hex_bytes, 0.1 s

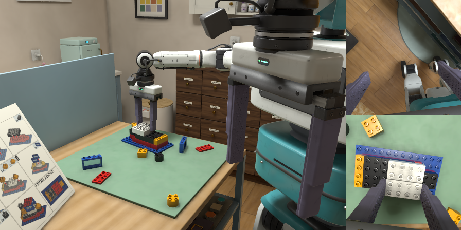R -103 438 1137, 0 100 0, -78 0 62, 62. L 123 209 358, 0 100 0, -42 0 91, 128. Base. Camera 1354, 0 33 94, 100 0 0

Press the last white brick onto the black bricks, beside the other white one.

80280082B800800800972800800800800800800000800800800
